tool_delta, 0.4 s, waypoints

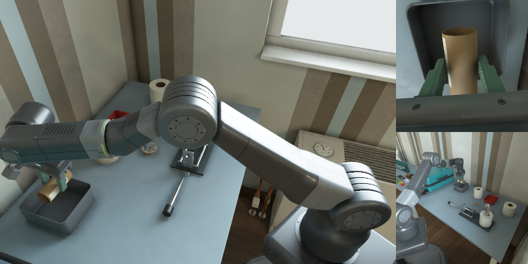R -369 648 492, -9 100 3, -95 -9 31, 42. Camera 1530, 2 67 74, 100 -4 0

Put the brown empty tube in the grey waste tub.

R507507501499500500497
